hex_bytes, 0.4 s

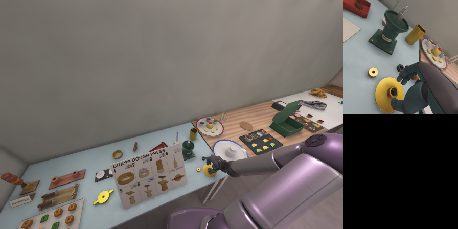R 267 774 375, 0 100 0, -21 0 98, 39, tips 15 20 124, 24 74 125, 7 74 125, -10 40 66, -21 39 59. Base. Camera 824, 0 63 77, 100 0 0

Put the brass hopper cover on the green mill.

8057F788C80080080096E800800800800800800800800800800800800800800800800800800
